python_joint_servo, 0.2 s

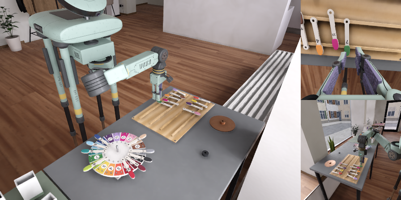R joints 39 110 -70 130 -62 92 83, 505 172 58, 0 -1 -100, 20 -98 1, 23. Torso joints 551. Base. Camera 1204 -535 690, -61 57 -55, 68 73 -1
arm.servo_j([0.689, 1.920, -1.219, 2.274, -1.079, 1.604, 1.450])
arm.gripper.move(0.023)
torso.move(0.551)
base.move(0.000, 0.000, 0.000)

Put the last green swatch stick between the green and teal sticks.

arm.servo_j([0.641, 1.888, -1.235, 2.275, -1.119, 1.609, 1.501])
